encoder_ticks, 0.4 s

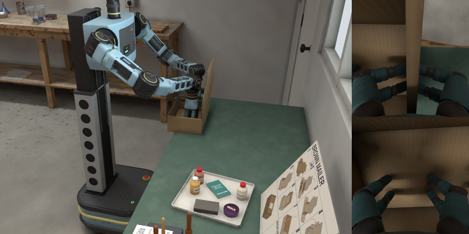R joints 58 15 -85 79 61 -80 -25, 448 -21 777, 0 0 -100, 1 100 0, 69, tips 18 -43 131, 19 42 131, -19 44 131, -19 -42 130. L joints 31 26 -50 94 40 -99 -42, 428 137 779, -5 3 -100, -3 100 3, 4, tips 19 10 105, 19 -9 104, -19 -10 107, -19 10 104. Torso joints 713. Base. Camera 767 -1583 1619, -22 86 -46, 97 25 1
2710,2223,1076,2949,2739,1134,1768,69,18,-43,131,19,42,131,-19,44,131,-19,-42,130,2396,2344,1482,3121,2508,924,1573,4,19,10,105,19,-9,104,-19,-10,107,-19,10,104,713,0,0,2048

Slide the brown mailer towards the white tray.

2706,2220,1073,2940,2736,1140,1765,72,18,-44,131,19,44,131,-19,43,131,-19,-44,131,2388,2335,1472,3079,2501,961,1556,0,19,7,103,19,-3,101,-19,-2,101,-19,3,101,711,0,0,2048
